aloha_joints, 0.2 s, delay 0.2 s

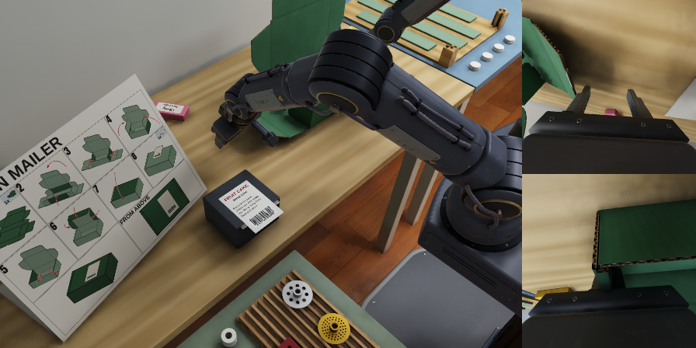R joints -31 57 -29 95 -4 7 20, 600 -92 24, 50 5 -87, 2 100 6, 9. L joints 29 42 16 88 -23 23 -4, 605 327 54, 47 -17 -87, 1 98 -18, 67. Torso joints 492. Base. Camera -30 830 808, 49 -46 -74, -69 -72 0
[0.515, 0.725, 0.279, 1.542, -0.404, 0.405, -0.070, 0.61, -0.542, 0.987, -0.498, 1.663, -0.074, 0.118, 0.355, 0.08, 0.492, 0.000, 0.000, 0.000]

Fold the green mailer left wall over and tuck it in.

[0.690, 0.766, 0.547, 1.535, -0.209, 0.496, -0.180, 0.62, -0.624, 1.032, -0.574, 1.648, -0.064, 0.140, 0.390, 0.00, 0.492, 0.000, 0.000, 0.000]
